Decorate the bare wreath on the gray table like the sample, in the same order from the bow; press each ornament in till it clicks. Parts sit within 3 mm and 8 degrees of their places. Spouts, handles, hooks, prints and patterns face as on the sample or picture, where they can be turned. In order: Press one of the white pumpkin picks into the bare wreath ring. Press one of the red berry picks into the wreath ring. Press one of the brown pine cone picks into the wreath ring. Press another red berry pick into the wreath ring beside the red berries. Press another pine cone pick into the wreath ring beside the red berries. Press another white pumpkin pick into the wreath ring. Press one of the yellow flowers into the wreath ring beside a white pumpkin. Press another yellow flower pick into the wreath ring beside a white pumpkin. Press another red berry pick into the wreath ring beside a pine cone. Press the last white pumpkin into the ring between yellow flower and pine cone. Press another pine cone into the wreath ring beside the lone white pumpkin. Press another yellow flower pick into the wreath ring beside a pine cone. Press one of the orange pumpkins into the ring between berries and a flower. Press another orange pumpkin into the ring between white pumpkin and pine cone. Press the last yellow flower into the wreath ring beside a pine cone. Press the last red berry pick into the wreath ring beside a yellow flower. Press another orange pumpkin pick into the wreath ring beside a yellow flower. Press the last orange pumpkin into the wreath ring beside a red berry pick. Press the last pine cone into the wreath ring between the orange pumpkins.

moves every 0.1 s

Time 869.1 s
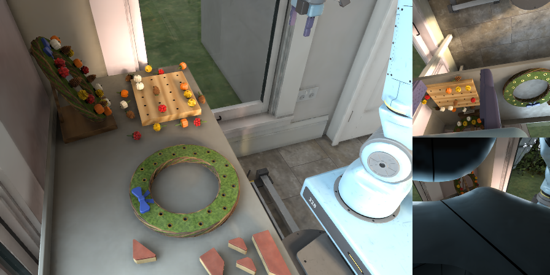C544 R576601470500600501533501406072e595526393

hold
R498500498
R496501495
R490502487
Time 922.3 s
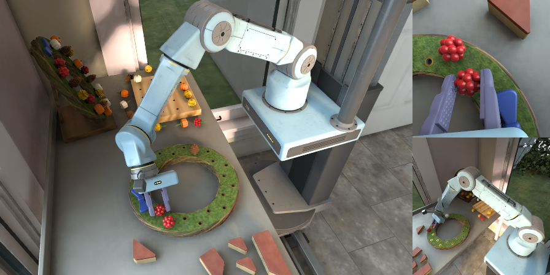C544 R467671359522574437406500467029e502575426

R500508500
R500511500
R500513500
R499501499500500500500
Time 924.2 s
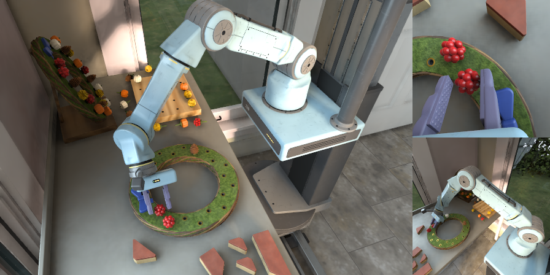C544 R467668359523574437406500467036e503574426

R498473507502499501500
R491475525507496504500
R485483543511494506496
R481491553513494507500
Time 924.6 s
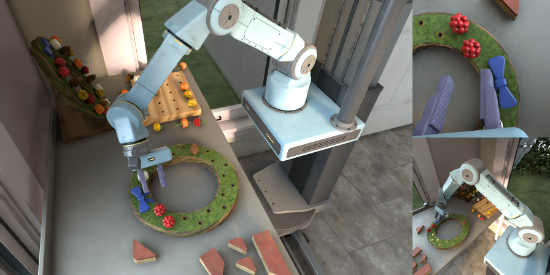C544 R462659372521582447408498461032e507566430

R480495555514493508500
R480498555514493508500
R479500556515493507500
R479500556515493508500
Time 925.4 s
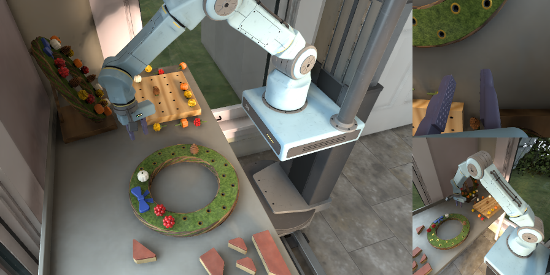C544 R446658417508599487418499443032e507560437

R478505557514492508500
R479506556515493508500
R480508554514493507500
R479510555514493508500
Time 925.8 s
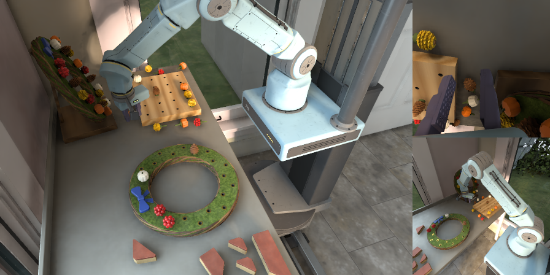C544 R437660441497600508425503434032e505561439

R479512552513494508500
R483514542511495506500
R488516532508496504500
R493513519505498503500
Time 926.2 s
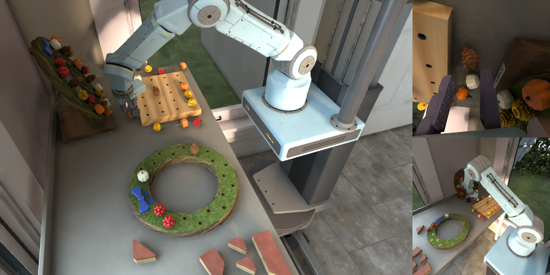C544 R430667462487596524430508429032e500566440

R497509508
hold
R499502500
hold
hold
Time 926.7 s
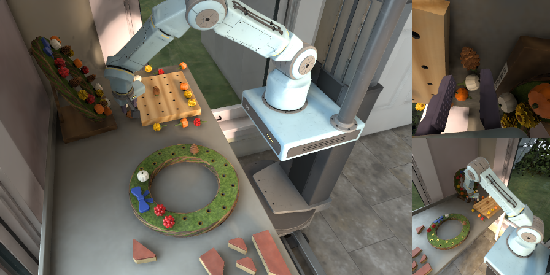C544 R429669463486596525430508429032e499567440

R499508502
R498516503501499499500
R497519504
R498516504500500500500
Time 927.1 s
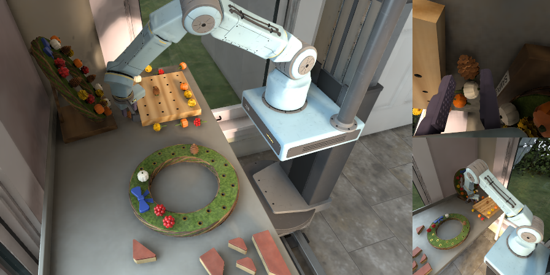C544 R428674464486596526431510428032e496571440

R498513504
R499510503
R500506502
R501502502
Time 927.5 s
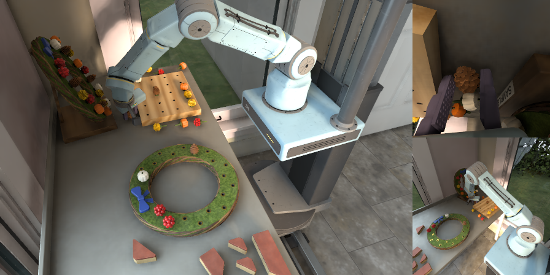C544 R428679465486596526431509429032e494574441

R501499501
hold
hold
R500500500500500500468
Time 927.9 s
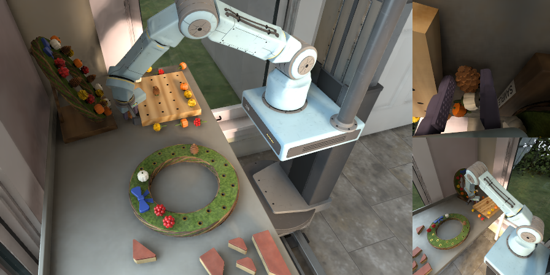C544 R428678465486596526430509429032e494574441

hold
hold
hold
hold
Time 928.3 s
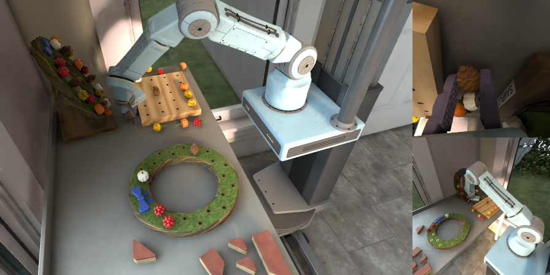C544 R428678465486596526430509429027e494574441

hold
hold
hold
R500497500
R501492498499500500500
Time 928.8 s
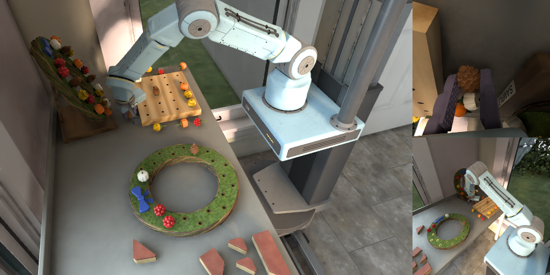C544 R428678465486596526430509429026e495573441

R506485490496502499500
R512481480491505498500
R518481466486509497500
R523485457482511497500
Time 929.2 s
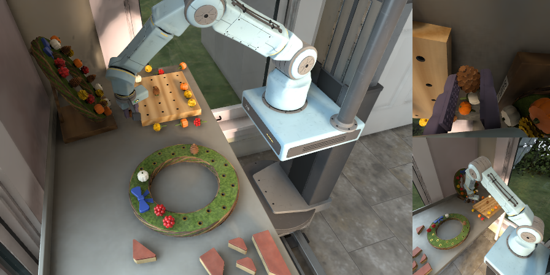C544 R433671457490598514425502434026e499566443

R526488451480512496500
R526490451479512496500
R525491451479512496500
R526491452479512496500
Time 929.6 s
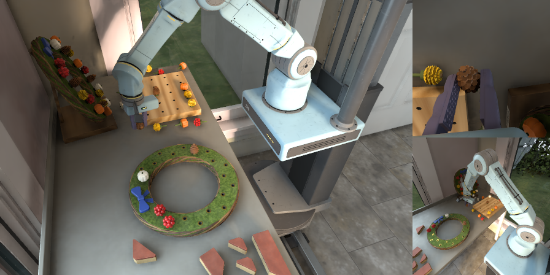C544 R442667438494599489415490448026e504557448

R525492452479513496500
R525493451479513496500
R525493451479512496500
R525493452479512496500
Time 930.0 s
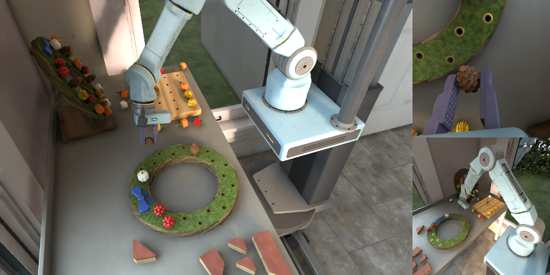C544 R455663414495590457406481472026e506553454

R521494459482511497500
R517496465484509497500
R515496468485508498500
R514497471487507498500e489508513
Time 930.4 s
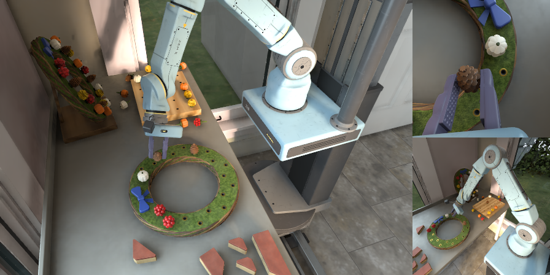C544 R462661399491579439402481489026e502554462

R514497473488507498500e495505498
R514498474488507498500e502502483
R515498471487508497500e508501470
R519497462483510497500e509505463
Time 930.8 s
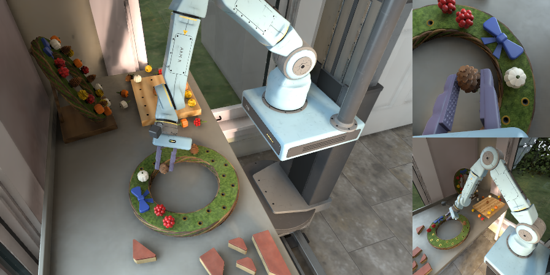C544 R469660385486565425401484505026e503556455

R522497456481512497500
R522498454479513497500
R521500457480513497500
R518504464483511497500
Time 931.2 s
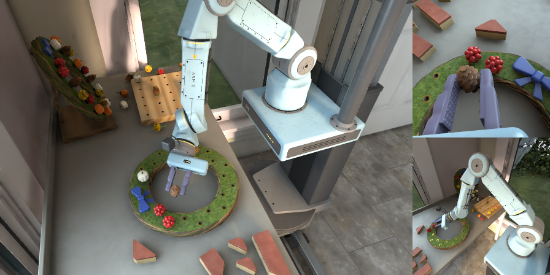C544 R479659366473542413404493527026e505562439

R514506473487508497500
R508507484492505498500
R504505493
R502502498499500500500
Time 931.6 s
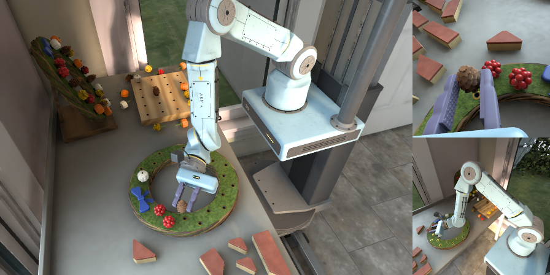C544 R482662358467531411406500535026e504568431

hold
hold
hold
R500501500
R502502500
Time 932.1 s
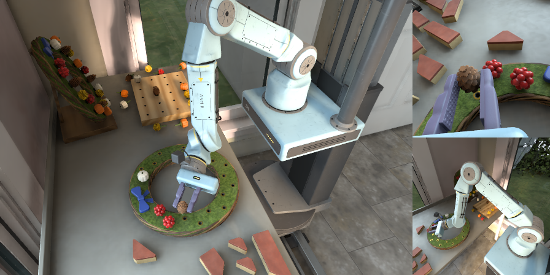C544 R483662358467531411406500535026e504569431

R503504501
R502505501
R500506500
R500506500
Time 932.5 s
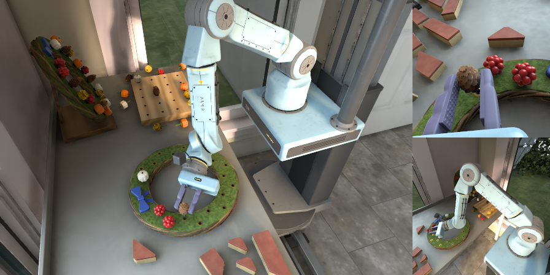C544 R483664358467531411406500535026e503570430

R500506500
R500506500
R500505500
R500505500
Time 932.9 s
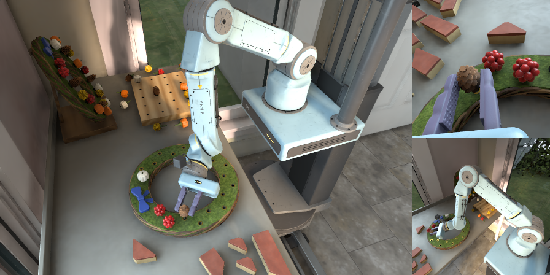C544 R484666358467531411406500535026e502573429

R500506500
R500506500
R500505500
R500506500
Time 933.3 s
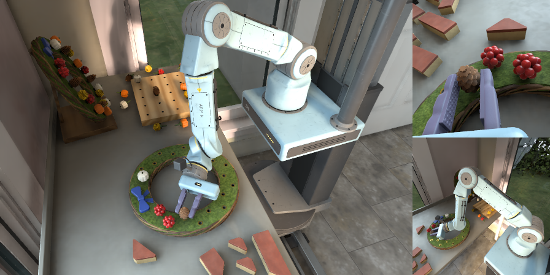C544 R484669358467531411406500535026e501575428

R500506500
R500505500
R500506500
R500508500
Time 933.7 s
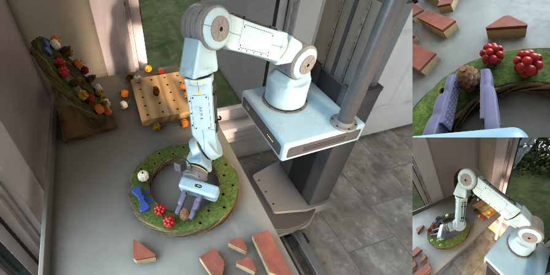C544 R484670358467531411406500535026e501576427

R500511500
R500513500
R500501500502500500500
hold
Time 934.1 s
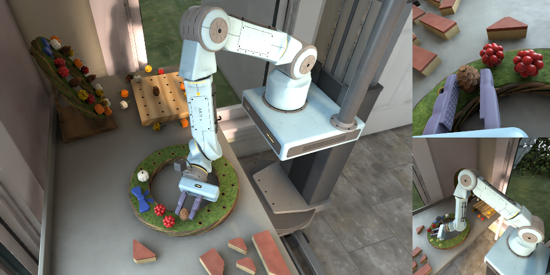C544 R484670358467529410406500535026e500577427

hold
hold
hold
hold
R500501501501500500510
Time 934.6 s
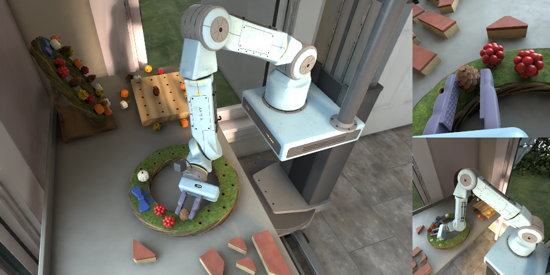C544 R484670358467530410406500535026e501577427

R500501501501500500507
hold
hold
R500499500
R498499500
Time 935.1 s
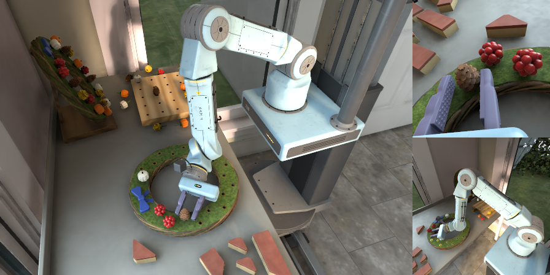C544 R483670358467531411406500535033e501576427

R498497500
R499494500
R498489504501501500500
R494483513502501499500
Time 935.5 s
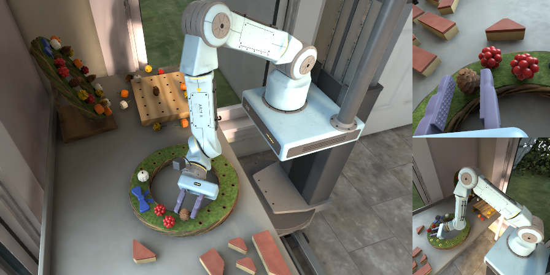C544 R483668359467531411406500535033e502574429

R487482525504501498500
R480487540506502497500
R476491549508503496506
R474494552508503496500
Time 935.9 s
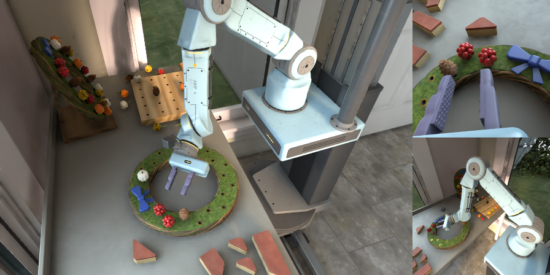C544 R475662374466540415407501538036e502563441

R473496553508503495500e496483540
R474498552508503495500e496486539
R474499553508503496500e498487537
R474500554509503496500e499489536
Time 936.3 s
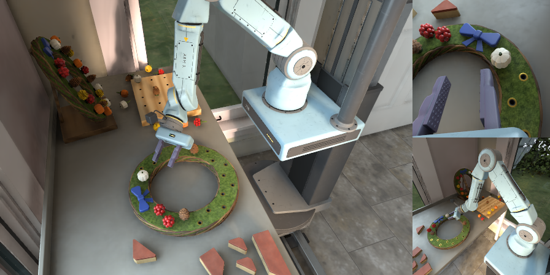C544 R465660395465551421409502542039e501557457

R473500553509503496500
R474500552508503496500
R474501553508503495500
R474501554508503495500
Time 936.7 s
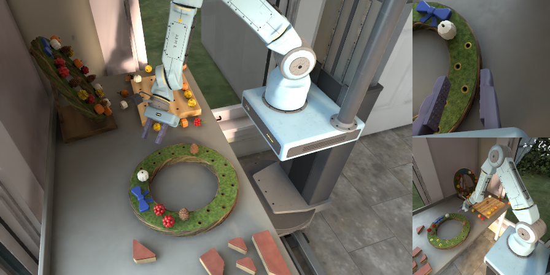C544 R453660421465564431412503547039e501553472

R474502553509503496500
R473503553509503496500
R474503552508503495500
R474503554508503495500
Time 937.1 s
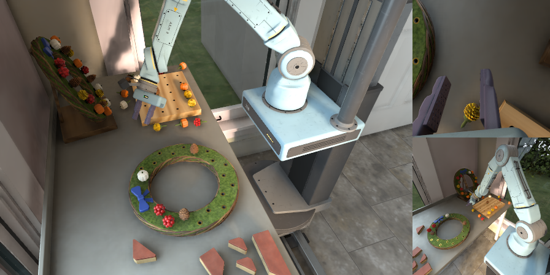C544 R443661442467573440414502550039e501554482

R474504553508503496500
R474505552508503496500
R474506551508503495500
R473508553509504495500
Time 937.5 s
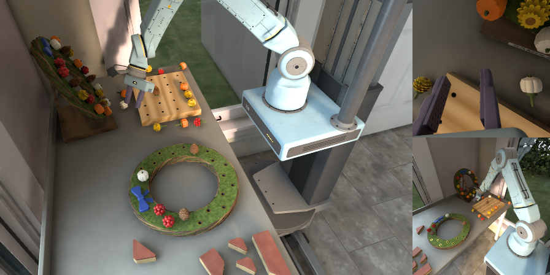C544 R430663468470583452417501555039e497558485

R475509548508503496500
R480510539507502497500
R485510528505502498500
R491509514503501499500
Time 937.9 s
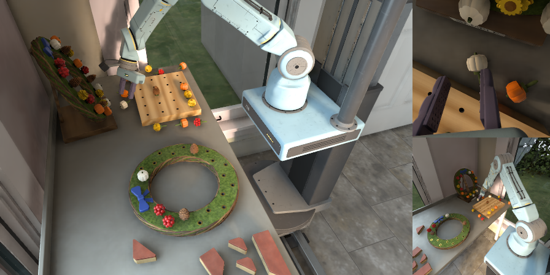C544 R421667486473588462419500558039e491565486

R496506505
hold
hold
R497507496499501500500
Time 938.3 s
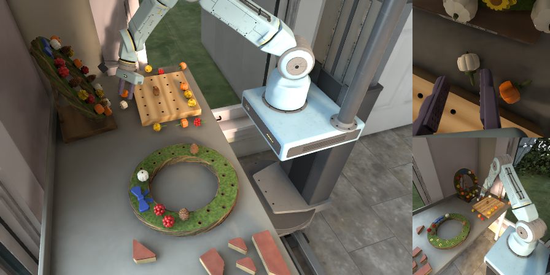C544 R420669487473589463419500558039e490567486

R495515493
R495518492499500501500
R496515493
R496512495
